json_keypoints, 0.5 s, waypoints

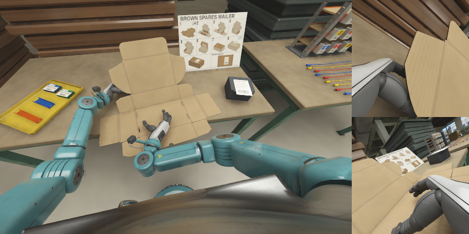R 477 29 851, 91 28 -32, 32 -94 9, 88, tips 15 -5 124, 22 98 126, 4 98 125. L 687 141 873, 22 -94 -24, -96 -25 9, 96, tips 16 13 123, 21 -105 125, 4 -107 125. Base. Head -10 56. Camera 154 -13 1310, 55 -10 -83, -18 -98 0
{"right": {"points": [368.1, -4.3, 889.1, 459.3, 80.1, 845.7, 494.1, -21.9, 855.5], "thumb": [15.1, -4.9, 124.2], "index": [21.6, 98.4, 125.9], "middle": [4.1, 98.4, 125.5]}, "left": {"points": [660.1, 254.1, 901.9, 631.2, 126.2, 878.1, 742.9, 155.5, 867.6], "thumb": [15.8, 12.8, 122.8], "index": [21.3, -104.7, 124.6], "middle": [4.0, -106.5, 125.5]}, "base": [0.0, 0.0, 0.000], "head": [-0.183, 0.974]}

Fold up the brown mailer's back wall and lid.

{"right": {"points": [359.7, -5.6, 861.8, 450.6, 79.5, 819.4, 486.1, -21.9, 829.4], "thumb": [15.1, -4.1, 124.2], "index": [21.6, 98.3, 125.9], "middle": [4.3, 98.6, 124.7]}, "left": {"points": [651.0, 250.9, 909.8, 618.3, 124.2, 884.5, 731.2, 149.6, 877.2], "thumb": [14.8, 11.9, 122.8], "index": [21.4, -106.4, 124.3], "middle": [4.0, -106.9, 125.5]}, "base": [0.2, 0.0, 0.000]}
